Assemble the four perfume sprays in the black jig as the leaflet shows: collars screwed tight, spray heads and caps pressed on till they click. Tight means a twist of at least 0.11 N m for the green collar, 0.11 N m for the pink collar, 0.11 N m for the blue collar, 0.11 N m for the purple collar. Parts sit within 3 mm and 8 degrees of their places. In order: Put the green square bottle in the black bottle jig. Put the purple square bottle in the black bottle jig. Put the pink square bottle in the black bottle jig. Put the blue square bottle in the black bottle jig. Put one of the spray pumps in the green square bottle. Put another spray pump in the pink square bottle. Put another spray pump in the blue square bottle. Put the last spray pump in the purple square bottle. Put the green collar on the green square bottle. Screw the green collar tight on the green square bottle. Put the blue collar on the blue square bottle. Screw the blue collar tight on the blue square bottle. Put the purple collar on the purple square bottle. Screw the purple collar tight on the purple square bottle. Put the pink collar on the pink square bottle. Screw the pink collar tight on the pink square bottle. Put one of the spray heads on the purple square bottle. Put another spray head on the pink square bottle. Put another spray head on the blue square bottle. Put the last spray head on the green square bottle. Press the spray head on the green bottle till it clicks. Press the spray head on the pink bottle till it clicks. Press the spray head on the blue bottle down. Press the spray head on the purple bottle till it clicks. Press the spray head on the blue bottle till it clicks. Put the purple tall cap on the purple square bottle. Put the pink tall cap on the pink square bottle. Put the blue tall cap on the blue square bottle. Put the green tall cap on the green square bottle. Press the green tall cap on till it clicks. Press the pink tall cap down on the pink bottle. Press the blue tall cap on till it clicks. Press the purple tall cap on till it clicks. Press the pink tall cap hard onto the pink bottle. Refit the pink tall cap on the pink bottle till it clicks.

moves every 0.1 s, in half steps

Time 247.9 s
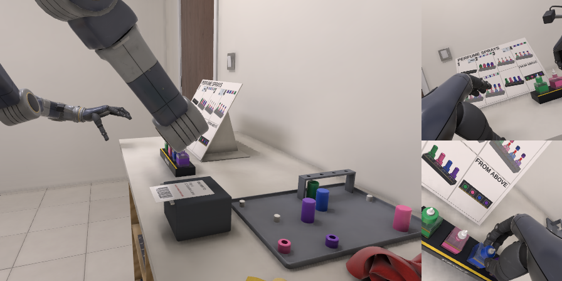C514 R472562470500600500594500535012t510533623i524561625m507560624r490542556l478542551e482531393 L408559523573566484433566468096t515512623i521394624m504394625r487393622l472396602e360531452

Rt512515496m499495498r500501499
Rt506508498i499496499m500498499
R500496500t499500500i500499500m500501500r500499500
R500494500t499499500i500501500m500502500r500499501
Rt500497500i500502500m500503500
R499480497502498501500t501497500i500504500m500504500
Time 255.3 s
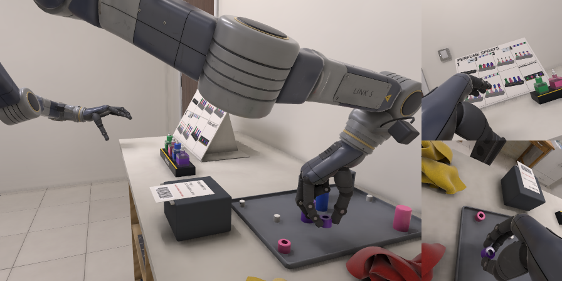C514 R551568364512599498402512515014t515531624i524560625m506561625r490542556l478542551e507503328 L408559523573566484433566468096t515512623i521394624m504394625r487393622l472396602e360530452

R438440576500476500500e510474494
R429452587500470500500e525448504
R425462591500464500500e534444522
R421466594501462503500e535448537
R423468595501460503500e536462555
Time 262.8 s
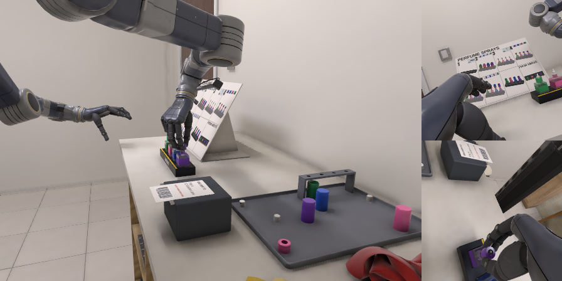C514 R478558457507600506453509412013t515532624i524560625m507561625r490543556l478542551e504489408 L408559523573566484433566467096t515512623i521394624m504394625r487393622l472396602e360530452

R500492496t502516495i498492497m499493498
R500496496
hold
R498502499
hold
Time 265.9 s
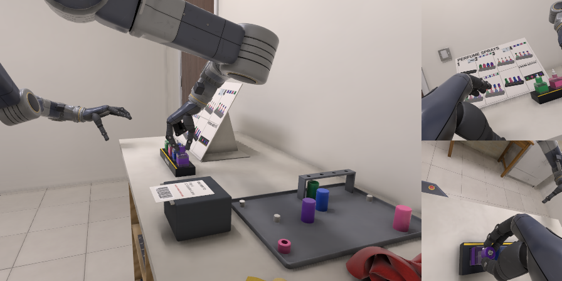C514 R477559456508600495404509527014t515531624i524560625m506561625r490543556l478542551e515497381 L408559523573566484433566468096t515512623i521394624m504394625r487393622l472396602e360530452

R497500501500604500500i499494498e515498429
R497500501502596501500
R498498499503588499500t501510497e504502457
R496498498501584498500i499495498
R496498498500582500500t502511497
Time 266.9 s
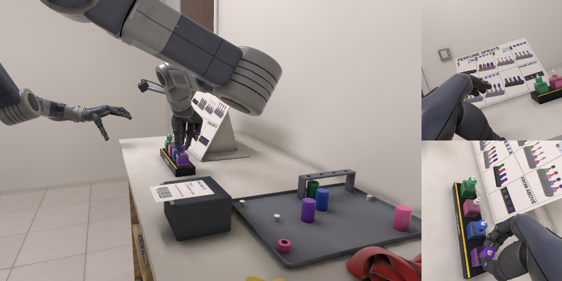C514 R477560457493600493543509590014t515532624i524560625m506561625r490543556l478542551e512510369 L408559523573566484433566468096t515512623i521394624m504394625r487393622l472396602e360530452

R500500500498610499500
R501500498498610499500i499492498e446540585
R500502496496598498500
R498502495496576498500t502516495i499491497m500492497
R497500494498548499500t502515496m500493497
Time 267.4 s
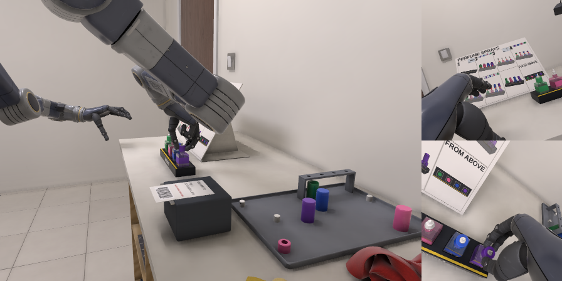C514 R477560458491600501597509521014t515532624i524560626m506561625r490543556l478542551e499520387 L408559523573566484433566468096t515512623i521394624m504394625r487393622l472396602e360530452

R498500495497522501500t502514496i498492497
Rt502513496i498493498
Rt502512496i499494498m500495498
Ri499494498
Rt501506498i499497499m500497499
Rt500500501i499500500m500499500
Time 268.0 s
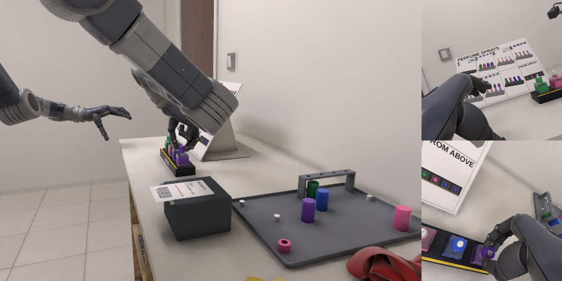C514 R477560457491600501599509512015t515531624i524560625m506561625r490543556l478542551e497521389 L408559523573566484433566468096t515512623i521394624m504394625r487393622l472396602e360530452

Rt500499500i500501500m500501500
Rt500498500i500503500m500503500
Rt500497500i500504500m500504500
Rt500495500i500507500m500506500r500499502l500499501
Rt501497500i500505500r500499504l501498505
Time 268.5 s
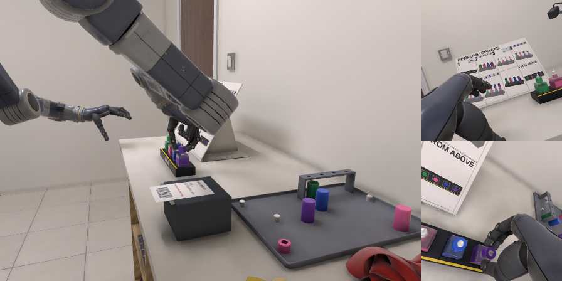C514 R477560457491600501599509512022t514528624i524564625m506565625r490542556l478542551e497521389 L408559523573566484433566468096t515512623i521394624m504394625r487393622l472396602e360530452

Rl500499503
Rr500499506l501499505
Rl500499504
R498498499501488498500r500499505e511492497
R498500499501466498500r500500502l500500502
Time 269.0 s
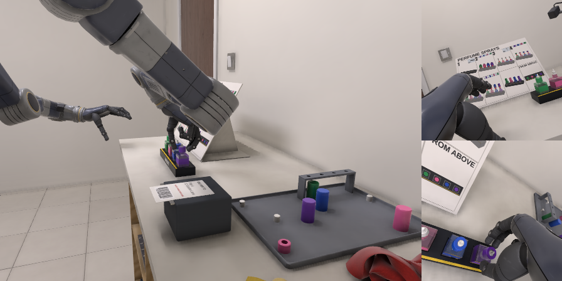C514 R477560457491600501598509515028t515525624i524568625m506569625r490540564l478539558e498521389 L408559523573566484433566468096t515512623i521394624m504394625r487393622l472396602e360530452

R499500497501436498500r500500502e538480459
R497498496502408496500l501500501
R498498495503392495500e557456422
R498498495505388496500
R498498495504390497500e550434422
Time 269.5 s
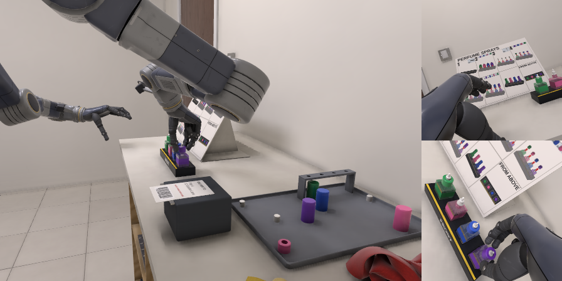C514 R477560457496600496555505584028t515525624i524568625m506569625r490540566l479539559e510512372 L408559523573566484433566468096t515512623i521394624m504394625r487393622l472396602e360531452

R498498495505392498500
R500500496507402499500e539414464
R501500498506420501500
R501498498504432502500
R503496499504438502500
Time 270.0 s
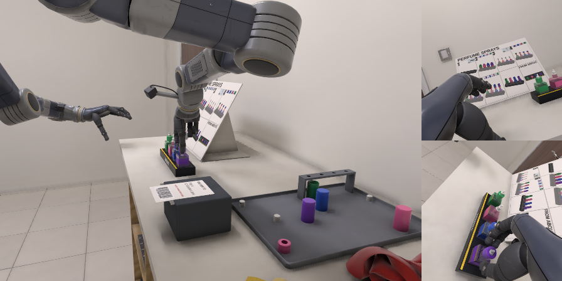C514 R477560456500600498474502597028t515525624i524568625m506569625r490540566l479539559e520491364 L408559523573566484433566468096t515512623i521394624m504394625r487393622l472396602e360530452

R502496501504438502500e503484511
R502498501502436501500
R500498500502436501500e489542517
R498498499502430501500
R498500499500412500500
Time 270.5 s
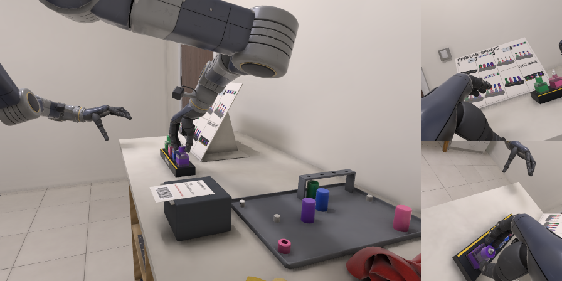C514 R478560456500600500424500565028t515525624i524568625m506569625r490540566l479539559e519494368 L408559523573566484433566468096t515512623i521394624m504394625r487393622l472396602e360531452

R500500500500398500500e482508590
R499500502500390500500
R499498502500388500500e467484614
R498498499500386500500
R500498500501392498500e451476605
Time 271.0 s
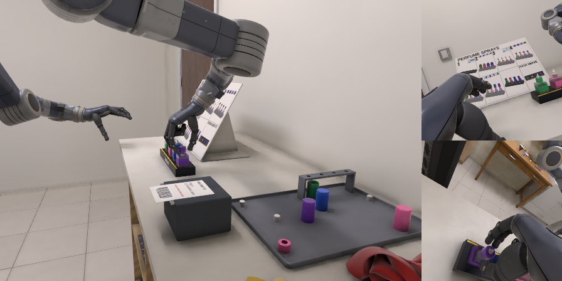C514 R478560457499600500405499470028t515525624i524568625m506569625r490540566l479539559e511493395 L408559523573566484433566467096t515512623i521394624m504394625r487393622l472396602e360531452

R500498500501412498500
R501498498501438498500t500505500i500495500m500495500
R502500496499468497500
Rt500505500i500495500m500495500
Rt500504500i500496500m500496500
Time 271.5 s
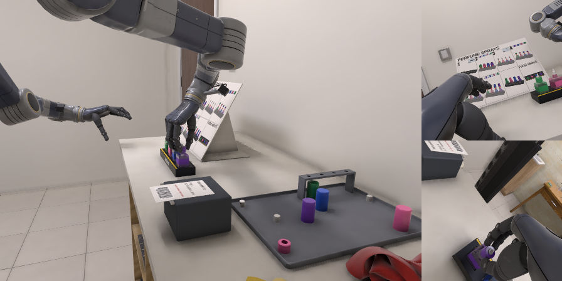C514 R478560457500600500430500428019t515530624i524563626m506564625r490540566l479539559e505490407 L408559523573566484433566468096t515512623i521394624m504394625r487393622l472396602e360530452

R498500499500500500500t500505499i500497499m500497499r500500499
R498500499t502518494i499491497m500492496r500500497l500500498
Rt503529487i498486494m499487493
Rt502525489i498487495m499488494r500500497l501500497
R499498497500506500500t502523490i497487495m499488495r500500497
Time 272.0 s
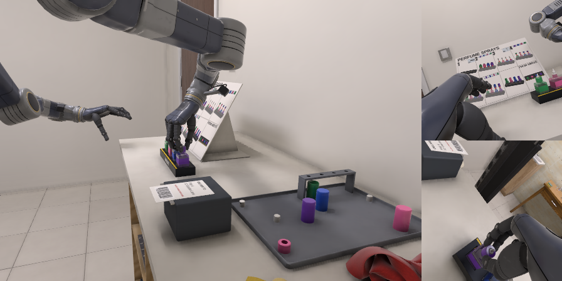C514 R478560457500600499430499428012t516534623i524561625m505562624r490540563l479539557e504491407 L408559523573566484433566467096t515512623i521394624m504394625r487393622l472396602e360530452

R499498497500526500500t502522491m500488495r500500497l501500498e511500483
R499498497501550498500t502522492r500500497l500500498
R500500496501578498500t502521492i498487496r500500497l500500498e537514434
R500500496502602501500t502521493m500489496l500500498
R500500496502610501500t502520493i499489497m500491496r500501497l500501498e542522395
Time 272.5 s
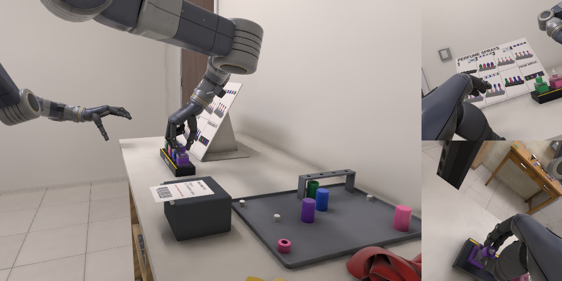C514 R478560457500600500403500477013t515533624i523560625m506561624r490540559l479540554e512494393 L408559523573566484433566468096t515512623i521394624m504394625r487393622l472396602e360530452

R497500496500612500500t502519494i499491497m500492497l500501498
R497500496500612500500t503516494i498492497m500493497e525508398
R496500498502606501500t503514496i498493498m500494498r500501499l500501499
R496500498502592501500t503513496i499494498l500501499e513482437
R496500498500578500500t502513496i499494498r499501499
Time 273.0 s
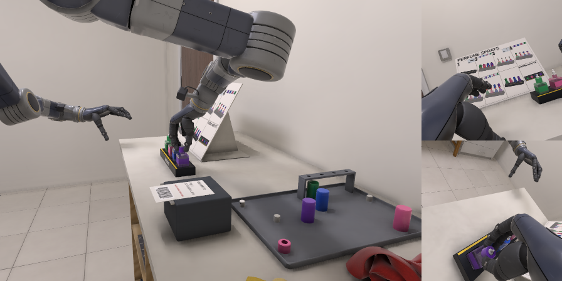C514 R478560456500600500427500569014t515532624i524560625m506561625r490542557l478541551e519494368 L408559523573566484433566468096t515512623i521394624m504394625r487393622l472396602e360530452

R497500496500570500500r499501499e508480472
R495500497500568500500r500502499e496520473
R495500497499570502500e483558473
R496500498500570500500t503514496i499493498r500501500
R498500499500580500500
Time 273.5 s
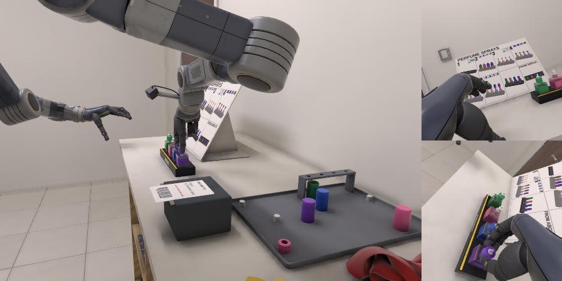C514 R477560456500600500484500599014t515532624i524561625m506562625r490543556l478542551e517500361 L408559523573566484433566468096t515512623i521394624m504394625r487393622l472396602e360530452

R499500502498594499500
R499500502498604499500
R499500502498610499500
R498502499498612499500e438562592
R499502497496614498500t503512496e444534606
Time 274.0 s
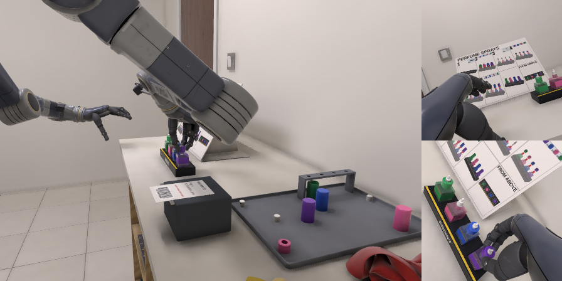C514 R477560457498600501563501578014t515532624i524561625m506562625r490543556l478542551e502522373 L408559523573566484433566468096t515512623i521394624m504394625r487393622l472396602e360530452

R499502497496600498500i498494498m500494498
R497502496496578498500e455516573
R498502495496550498500
R498500495498522499500t502514496i499493498
Rt502515495i499492497m499494497
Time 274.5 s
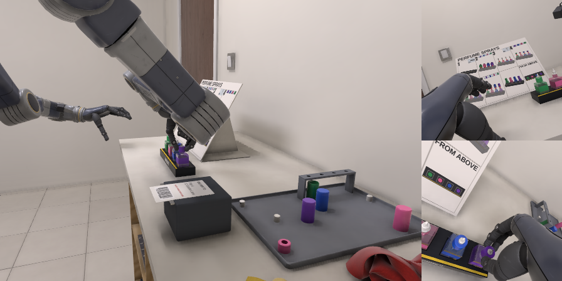C514 R477560457500600501598500517014t516532624i524561625m506561625r490543556l478542551e493526388 L408559523573566484433566467096t515512623i521394624m504394625r487393622l472396602e360531452

hold
hold
Rt502515495i498492497
Rt501508498i499496499m500497499
Rt500499500i501500500m501500500
Rt500498500i500501500m500501500
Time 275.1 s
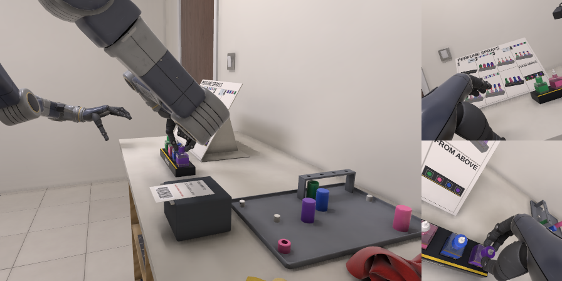C514 R477560457500600500598500517015t516532624i524562625m506562625r490543556l478542551e493526389 L408559523573566484433566467096t515512623i521394624m504394625r487393622l472396602e360531452

Rt500497500i500503500m500503500
Rt500497500i500504500m500504500
Rt500497500i500504500m500504500
hold
hold
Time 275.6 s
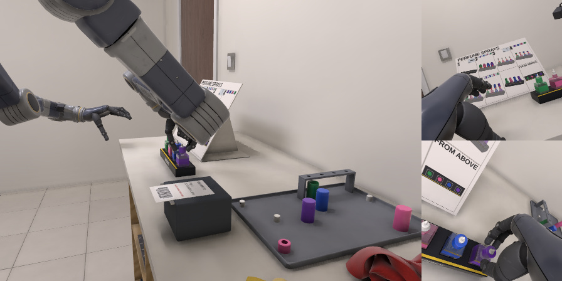C514 R477560457500600500598500517025t515527624i524567625m506567625r490543556l478542551e493526389 L408559523573566484433566468096t515512623i521394624m504394625r487393622l472396602e360531452

Ri500501500r500499501l500499501
Rt500499500i500501500m500501500r500500503
R501500498500488500500r500499504l501498505
R499500497500466500500t500498500r500497505l501499504
R499498497500438500500i500501500r500498506l501498504e540484451
R501496498500410500500l501499503
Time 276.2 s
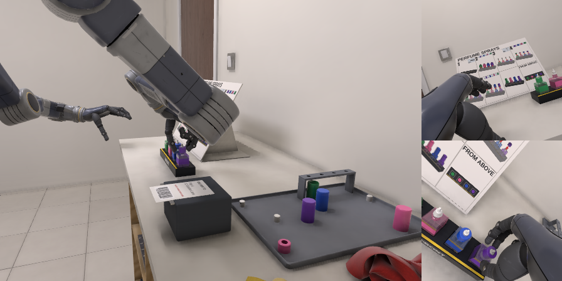C514 R477560457500600500591500542027t515526624i524568625m506568625r490540562l479539556e497525383 L408559523573566484433566467096t515512623i521394624m504394625r487393622l472396602e360530452

R502498496502394501500r500500502e564458409
R500498496502390501500r500500502l500500502
R498498495502390501500e561426423
R497498496501394503500
R502498496501402503500l500501501
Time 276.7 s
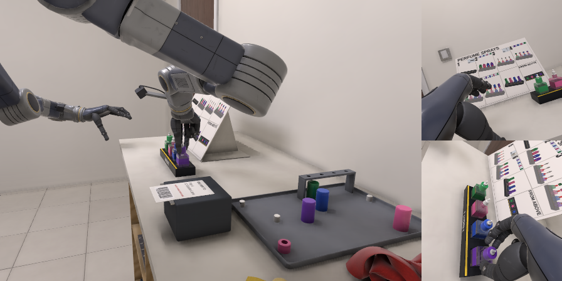C514 R477561456500600499505501600028t515525624i524568625m506568625r490540566l479538559e513508362 L408559523573566484433566468096t515512623i521394624m504394625r487393622l472396602e360531452

R503496499502416501500
R502496501502428501500
R502496501502434501500
R502498501502434501500
R502498501502432501500
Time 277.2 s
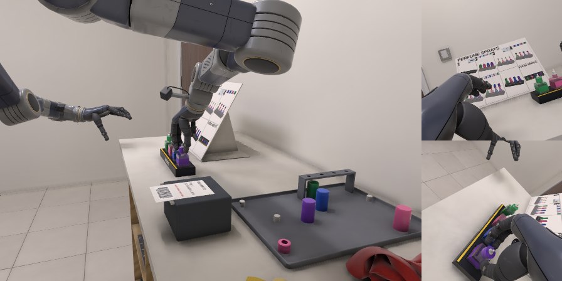C514 R478560456501600499442501581028t515525624i524568625m506568625r490540566l479539560e520492365 L408559523573566484433566468096t515512623i521394624m504394625r487393622l472396602e360531452

R500498500502428501500e484542530
R498498499499416502500
R498500499500402500500
R497500501500394500500
R498498499500390500500e474484610
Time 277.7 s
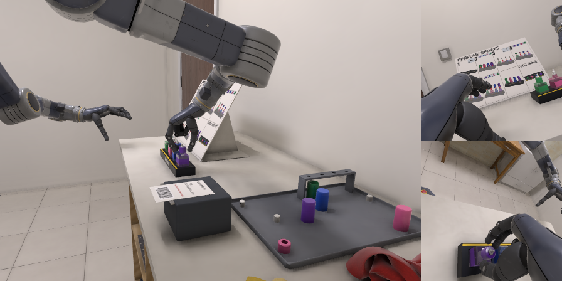C514 R477560457500600500400500508028t515525624i524568625m506568625r490540566l479539560e515498381 L408559523573566484433566468096t515512623i521394624m504394625r487393622l472396602e360530452

R500498500500388500500
R500498500501390498500e457464615
R500498500501406498500
R500498500501428498500i500499500
R499500497500456500500t500504500i500495500m501496500e475486543
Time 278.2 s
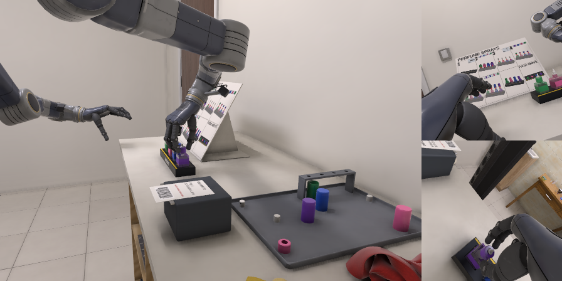C514 R477560457499600500428499431027t515525624i524568625m506568625r490540566l479539560e506492405 L408559523573566484433566468096t515512623i521394624m504394625r487393622l472396602e360530452

hold
Ri500495500
R501500498501500498500t500503500i500496500m500496500
Rt500503500
Ri499500500
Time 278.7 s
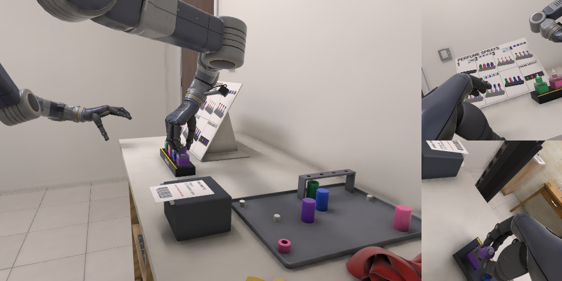C514 R478560457500600500430500428017t515530624i524562626m507562625r490540566l479539560e505490407 L408559523573566484433566468096t515512623i521394624m504394625r487393622l472396602e360531452

Rt500509498i499495499m499497499l500500499
Rt502523491i498487495m499490495r500500497l500500497
R499498497t504532485i497481492m499485492l501500497
Rt504528488i497484494m499487494r500500497
Rt503526489i497484494m499486494r500500497l501501498
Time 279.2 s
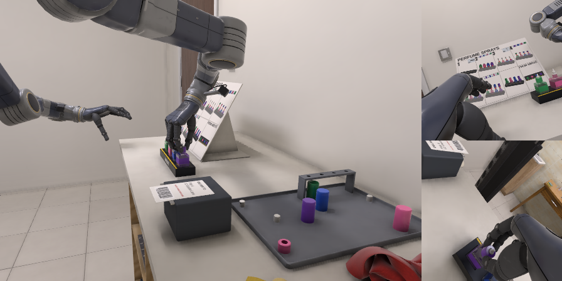C514 R478560457500600500430500428012t515533623i524561625m505561624r490540563l479539557e505490407 L408559523573566484433566468096t515512623i521394624m504394625r487393622l472396602e360531452

Rt503524490m500487494l501500498
R499498497500516500500t502521492i497486495m501489495r500500497l500500498
R499498497500540500500t502519493i497488496m501491496r500500497l500500498
R500500496500570500500t502516495i498490497m500492497l500500498
R500500496500594500500t502514495i498491497m499493497r500501497l500501498e540520419
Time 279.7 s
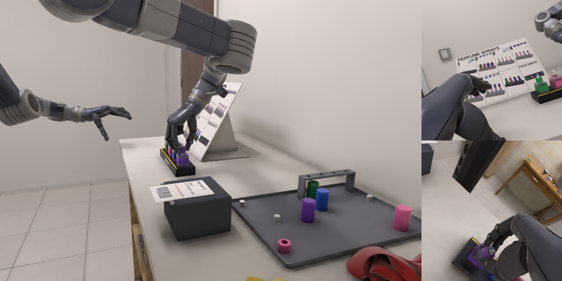C514 R478560457500600500408500460013t514532624i524560625m507561625r490540559l479540553e509493400 L408559524573566484433566467096t515512623i521394624m504394625r487393622l472396602e360531452

R500500496500608500500t502513496i498492497l500501498
R497500496500612500500t502512497i498492498m500494498e535520394
R498498499502612501500t503513496r499501499l500501499
R499498497502610501500t503515495i499491497m500493497e522500403
R497498496500598500500t503514495i499492497m500494497r500502499
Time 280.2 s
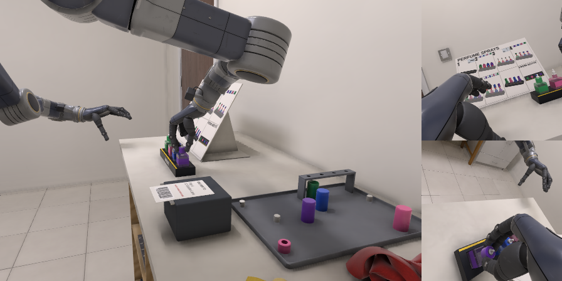C514 R478561457500600500413500550014t514532624i524560626m506561625r490542556l478541551e518496372 L408559523573566484433566468096t515512623i521394624m504394625r487393622l472396602e360530452

R496500498500582500500t503513496
R496500498500572500500t503514496
R495500497500570500500t503516495i498492497m499493497e501502473
R495500497500570500500t504517495i498491497e485550469
R495498497500570500500m499492497
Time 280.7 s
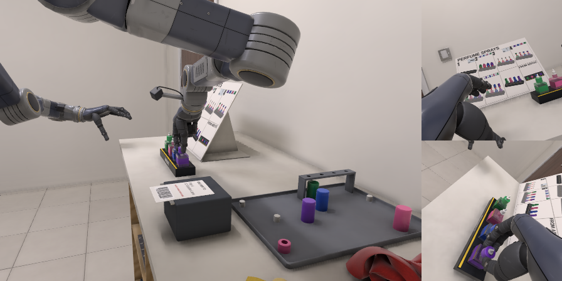C514 R477561456500600499466500594013t514532624i524560625m506561624r490543556l478542551e518497362 L408559523573566484433566468096t515512623i521394624m504394625r487393622l472396602e360530452

R496498498500574500500t504518494e469574490
R498500499500586500500t504517494
R499500502498600499500
R499500502498608499500t503516495m500493497e440584563
R498500499498612499500
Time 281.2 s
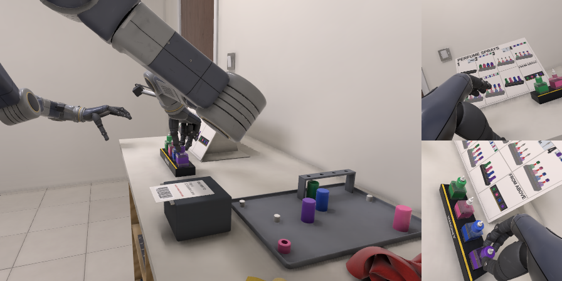C514 R477560457499600500547500588013t515532624i524560625m506560624r490543556l478542551e506519366 L408559523573566484433566468096t515512623i521394624m504394625r487393622l472396602e360530452

R499502497496614498500t503515496e442544601
R499502497496608498500t503514496i498491497m500494498e447524605
R499502497496588498500i498492497
R497502496496562498500t503513496m500495498
R497500494498532499500t503512496
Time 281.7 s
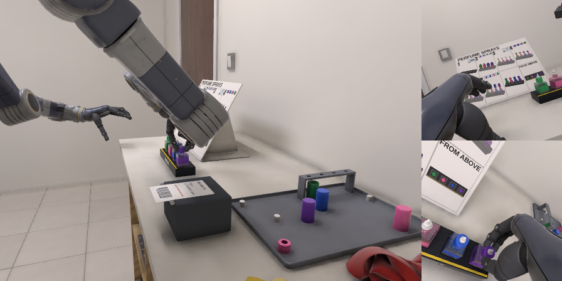C514 R477560457500600501598500519014t515532624i524560625m506561625r490543556l478542551e492527387 L408559524573566484433566467096t515512623i521394624m504394625r487393622l472396602e360530452

R498500495498510499500i498493497
hold
Rt502514496i498492498
Rt503518494i498489497m500493497
Rt502514496i499492498m500494498
Rt500504499i500498499m500498499
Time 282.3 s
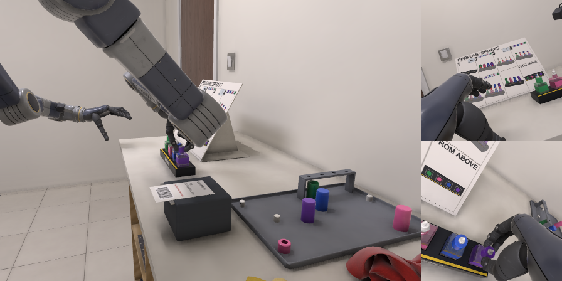C514 R477561457500600500599500517014t515532624i524561626m506561625r490543556l478542551e491527388 L408559523573566484433566468096t515512623i521394624m504394625r487393622l472396602e360530452

Rt500499500i500501499m500501500
Rt500497500i500502499m500502500
Rt500497500i500503500m500504500
Rt500496500i500504500m500504500
Rt500498500
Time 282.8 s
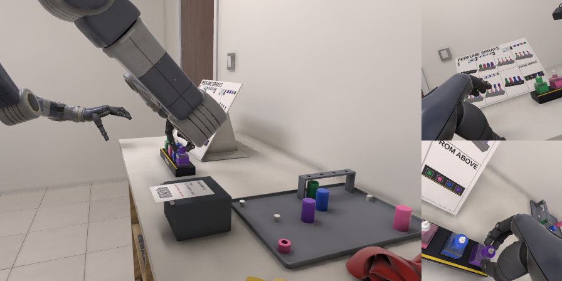C514 R477561457500600500599500517023t515527624i524565625m506565625r490543556l478542551e491527388 L408559523573566484433566468096t515512623i521394624m504394625r487393622l472396602e360530452

hold
R499498497500494500500
R499498497500474500500e518492482
R501500498502450501500
R501498498502422501500e549480433
